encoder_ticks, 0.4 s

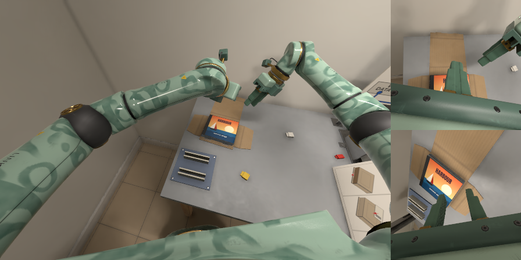R joints 62 45 -44 72 -131 113 -34, 550 -306 129, -1 45 -89, 26 -86 -43, 37. L joints 78 -5 -78 77 59 -71 -118, 554 -194 194, 54 -49 -68, -67 -75 1, 0. Torso joints 339. Base. Head -9 53. Camera 139 -12 547, 59 -9 -80, -15 -99 0
2750,2559,1549,2872,562,3335,1657,37,2937,1988,1158,2919,2715,1235,710,0,339,0,0,2048,1950,2655

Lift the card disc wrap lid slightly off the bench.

2903,2512,1404,2736,505,3387,1438,37,2942,1969,1159,2902,2714,1229,718,0,339,0,0,2048,1951,2655
